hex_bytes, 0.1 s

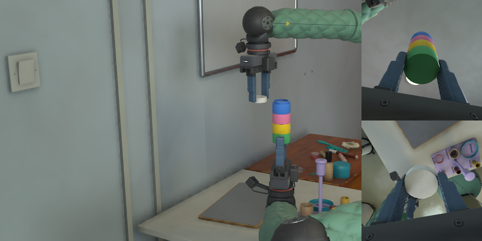R 209 329 1636, 0 100 1, 72 0 69, 46. L 246 413 1474, 1 -100 0, -26 0 -96, 44. Camera 717, -1 23 97, 100 4 0

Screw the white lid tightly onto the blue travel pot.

7077187397F480063BA2280180080080B7F768AA4A
